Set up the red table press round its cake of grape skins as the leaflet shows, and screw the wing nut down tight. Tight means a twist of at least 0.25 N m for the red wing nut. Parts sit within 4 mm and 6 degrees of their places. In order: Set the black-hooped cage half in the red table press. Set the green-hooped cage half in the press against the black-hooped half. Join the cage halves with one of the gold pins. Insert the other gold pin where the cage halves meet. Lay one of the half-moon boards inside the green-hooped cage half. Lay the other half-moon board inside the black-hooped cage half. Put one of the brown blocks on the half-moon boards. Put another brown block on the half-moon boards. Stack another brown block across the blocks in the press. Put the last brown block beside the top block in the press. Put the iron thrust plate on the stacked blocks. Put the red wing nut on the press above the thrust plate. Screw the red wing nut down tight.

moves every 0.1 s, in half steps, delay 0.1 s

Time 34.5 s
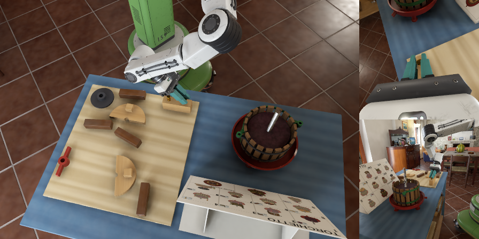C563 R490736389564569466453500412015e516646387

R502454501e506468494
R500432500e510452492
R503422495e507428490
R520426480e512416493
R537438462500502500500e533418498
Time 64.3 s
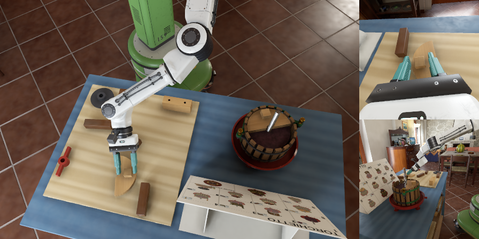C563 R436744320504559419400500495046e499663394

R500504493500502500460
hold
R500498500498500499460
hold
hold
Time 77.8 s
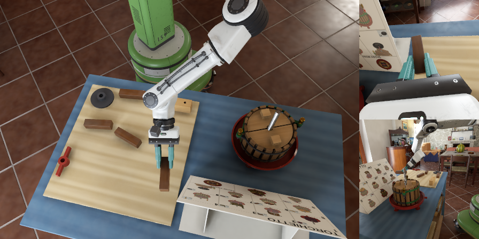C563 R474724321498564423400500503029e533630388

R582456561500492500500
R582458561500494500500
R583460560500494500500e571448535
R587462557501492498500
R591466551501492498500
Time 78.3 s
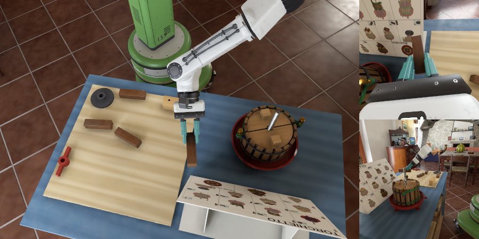C563 R496713337502564423400499497029e554618395

R597472542500492500500
R602476534500494500500
R605478526500494500500
R607482520500492500500e569472570
R606486517500492500500e572486576
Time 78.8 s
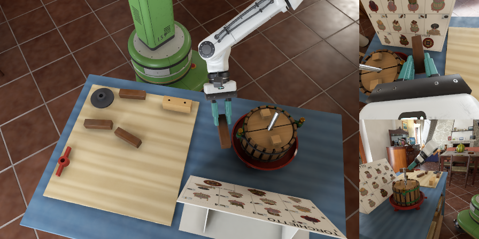C563 R522705348508565424401500490029e572607410

R604494516500494500500e564490573
R600504516500494500500
R577516515500494500500
R549520513
R523514508
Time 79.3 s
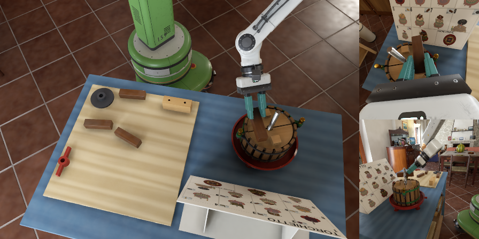C563 R548705352512565425401500484029e587604427

hold
hold
hold
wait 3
R502514501
R504528501
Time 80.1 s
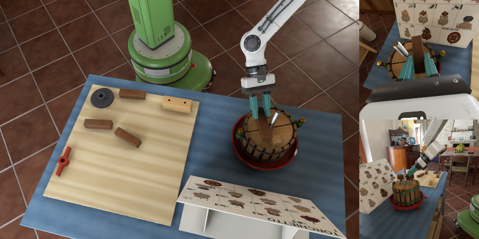C563 R551707353512565425401500483029e589606428

R503534499
R500530500
R500518500
hold
hold
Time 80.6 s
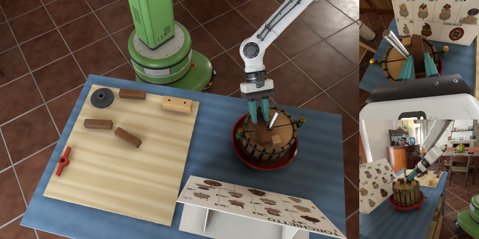C563 R551714353512565425401500484029e590613428

hold
hold
hold
hold
R500500500500500500510
R501500503500500500507
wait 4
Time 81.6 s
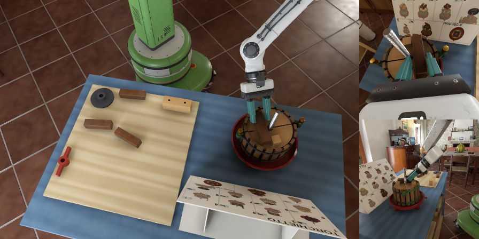C563 R552715353512565425401500484038e590613428

hold
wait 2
R496482517
R490466534500500500514
R468454534500506500500
R444452520500512500500
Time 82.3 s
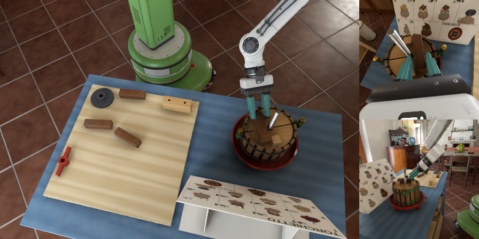C563 R551711357512565425401500484036e591610430

R420456495501522498500
R405468473503534499500e474480471
R400478463502538501500e473490468
R404484460502538501500e464488460
R398490462502540501500e454482450
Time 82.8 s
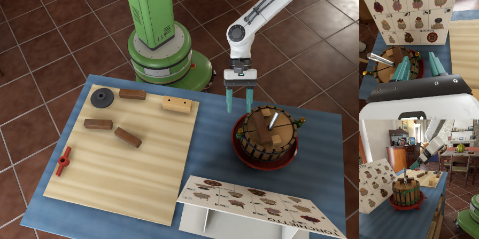C563 R530701355495566425400500506050e585603425

R399496467502540501500e449484450
R398498476501540498500e448490451
R396502487501540498500e449494454
R395510500500540500500e450502455
R397516514502540501500e453508459
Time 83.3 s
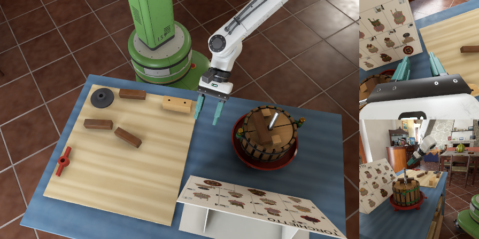C563 R502700347469567432409500542050e571599411

R404524530503540499500
R409528543501540498500
R416534555500540500500
R425538563500538500500
R432542570500538500500
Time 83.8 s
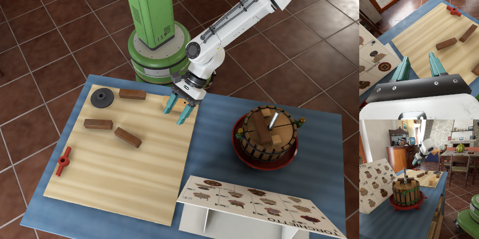C563 R477707355447568449431500572050e560604401

R439542575501540498500
R445544579501540498500
R449546581501540498500
R453548582503538499500
R456548581500538500500
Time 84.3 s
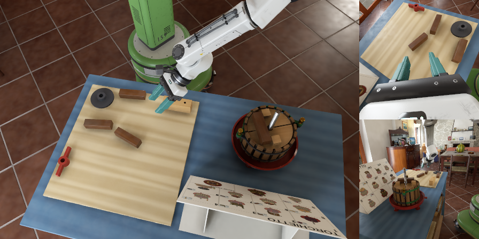C563 R461719376433568472461500592050e553614395

R459550583500540500500
R459552583501540498500
R460554579501538498500
R463554574501536498500
R471546558500530500500
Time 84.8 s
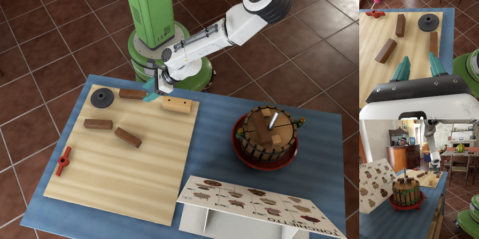C563 R449733398428569498497500600050e542625390

R479534539500522500500
R490518519498512499500
hold
hold
hold
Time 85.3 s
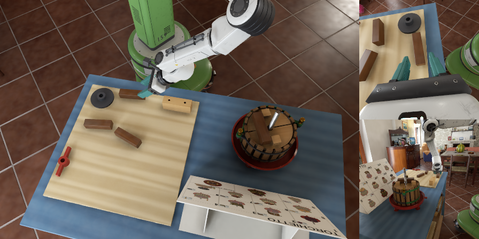C563 R444741407429569510514501599050e534631388

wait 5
R499500497
hold
hold
hold
R486512503503500499500
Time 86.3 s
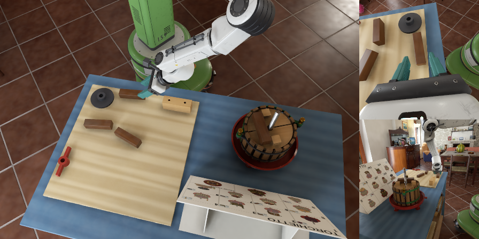C563 R444741406429569510514501599050e534631388

R472526506503498499500
R468530505
R473526504500500500460
R484516502500500500460
R494506501500500500460
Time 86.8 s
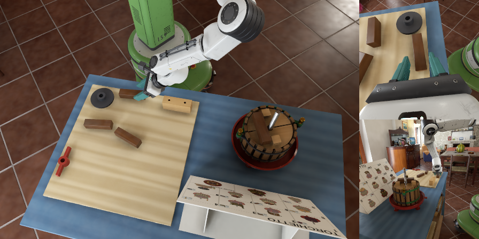C563 R439746407429569510513499599050e528637387

hold
R499500502500500500460
R499500502500500500466
hold
hold
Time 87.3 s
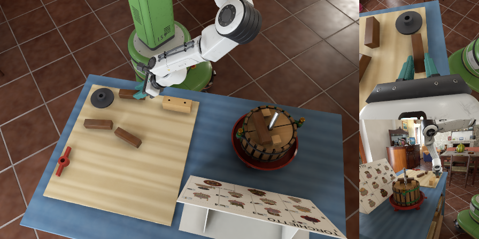C563 R438747407429569510513499599029e527638387

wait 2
R501476498
R505450496
R521430483500496500500
R540422472500492500500
R560428456501486503500
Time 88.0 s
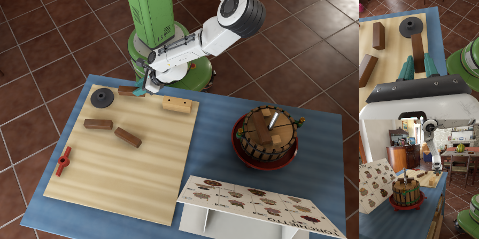C563 R440738406429570509512499599029e529629387

R572444445499482504500
R578458436499480504500
R576462433500478507500
R575464427499476509500
R574462424499474509500
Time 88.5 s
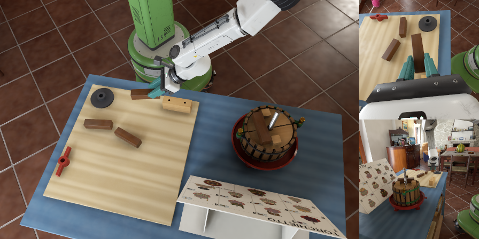C563 R458724391426567497496499600029e552616394

R571458425498474511500
R568454423498474511500
R566454422498474511500
R566452422497472512500
R570452424495472511500
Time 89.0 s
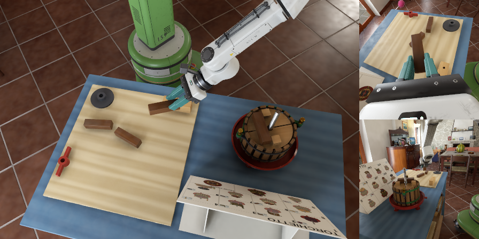C563 R477712370423560478472499596029e572613408

R573454426496472509500
R575456427497472508500
R578458432497470505500
R585460436498470503500
R590464440498470503500
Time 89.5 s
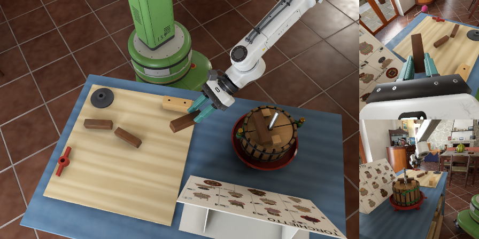C563 R498700351428553456448499585029e584611420

R596472446500470500500
R600478454501470498500
R604482459502468497500
R610490465502468497500
R611496473505468496500
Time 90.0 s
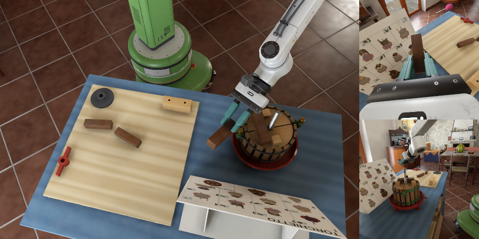C563 R524693337443554438426499567029e588605428

R613500478508466496500
R613504486509466494500
R614510491509466494500
R615514500511466495500
R613518507511466495500
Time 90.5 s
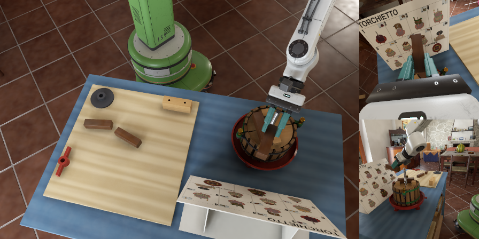C563 R554694332466560428409499541029e588598431

R603524522509466497500
R586530537508466498500e509500515
R549532556508468498500e517504525
R511534570506470499500e521508533
R474530572504470501500e521512530
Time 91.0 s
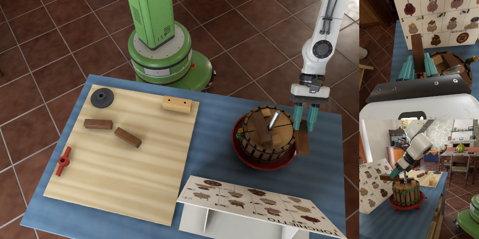C563 R578701339491567427401499511029e589596435

R453524567504468501500e525526531
R450516553503472499500e526538527
R459512540500480500500e519536518
R477504521500490500500e509520508
R491500506
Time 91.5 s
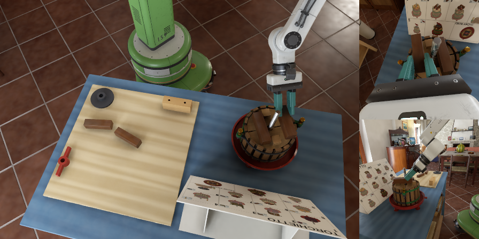C563 R569707355510569429401499485029e595603442

hold
hold
hold
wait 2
R496514502
R495528504501498498500
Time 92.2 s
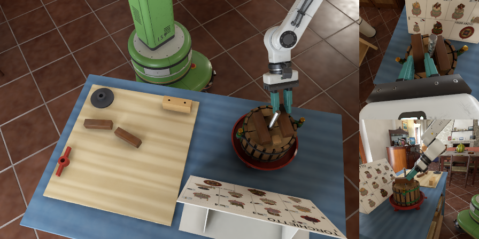C563 R568708356511569429401499484029e596604442

R496534502
R497530501
R499518502
hold
hold
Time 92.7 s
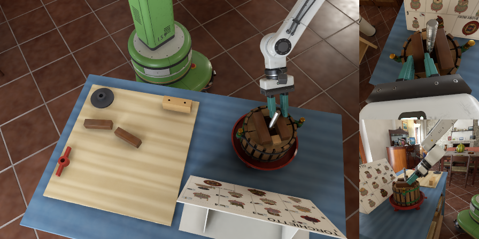C563 R567715357512570429401500483029e597612441

R500500500
hold
hold
hold
R500500500500500500510
R500500500500500500507
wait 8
R499500502
hold
hold
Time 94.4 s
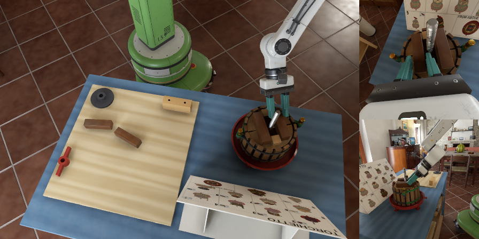C563 R567715357512570429401500483036e597612441

R502498501
hold
R499496504
R496482517
R490466529500502500514
R471456526500504500500
